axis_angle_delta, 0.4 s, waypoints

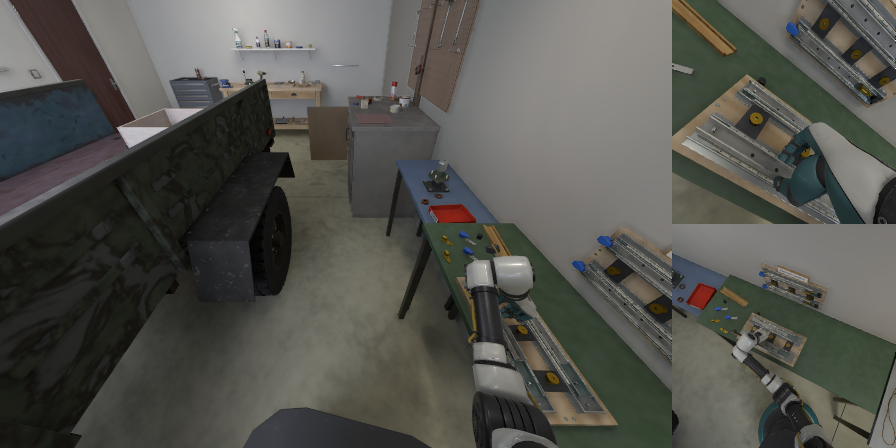R 518 -390 64, 0 17 -99, 17 -97 -17, 19, tips 11 29 124, 18 63 125, 4 63 125, -10 43 56, -22 41 51. Base. Camera 76 13 698, 75 16 -64, 20 -98 0

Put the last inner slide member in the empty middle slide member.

position: 0.1 -0.5 -1.0; rotation: -0.98 -0.16 -0.08 0.2; gripper: 0.4; thumb: 0.4 4.0 -1.9; index: 0.2 -2.5 -1.0; middle: 0.1 -2.0 -1.0; ring: 0.0 -0.1 0.0; little: 0.1 -0.1 0.0
base: 0.0 0.0 0.0
